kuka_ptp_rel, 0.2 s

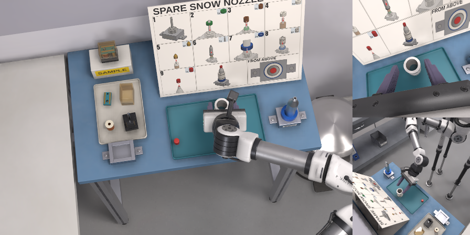R joints 71 105 -94 125 -124 67 82, 777 -98 941, 67 -18 -72, -27 -96 0, 57. Torso joints 598. Camera 218 137 2465, 35 -6 -94, -28 -96 -4

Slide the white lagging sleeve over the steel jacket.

PTP_REL {A1 -0.98, A2 -1.70, A3 -2.19, A4 -1.54, A5 -2.45, A6 -1.00, A7 -0.13}
